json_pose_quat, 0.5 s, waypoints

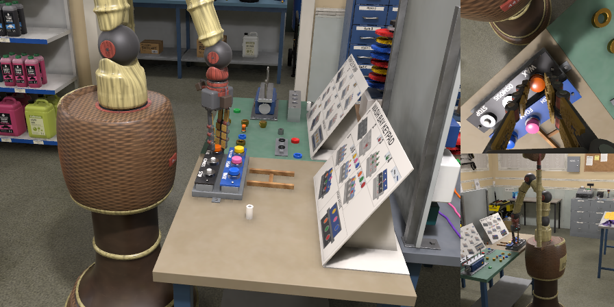R 367 -39 902, 0 -1 -100, 49 87 -1, 28. Base. Camera 736 -1305 1498, -22 87 -43, 97 26 2
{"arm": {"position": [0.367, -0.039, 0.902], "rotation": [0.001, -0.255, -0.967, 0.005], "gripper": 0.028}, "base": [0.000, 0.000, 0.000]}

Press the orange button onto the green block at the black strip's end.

{"arm": {"position": [0.367, -0.039, 0.906], "rotation": [0.001, -0.255, -0.967, -0.001], "gripper": 0.043}}
